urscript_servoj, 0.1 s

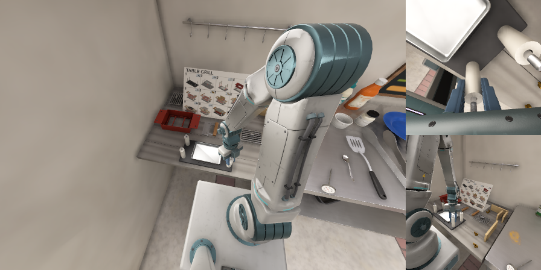R joints -15 20 8 143 -15 32 -7, 303 79 73, -18 -17 -97, 68 -73 0, 24. Torso joints 537. Base. Camera -6 164 717, 56 11 -82, 19 -98 0
servoj([-0.2604, 0.3509, 0.1412, 2.4871, -0.2542, 0.5610, -0.1190])
rq_move(200)
set_torso([0.537])
set_base([0.000, 0.000, 0.0000])

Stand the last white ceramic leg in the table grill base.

servoj([-0.2576, 0.3485, 0.1409, 2.4870, -0.2539, 0.5638, -0.1225])
rq_move(174)
set_base([0.000, 0.000, 0.0002])
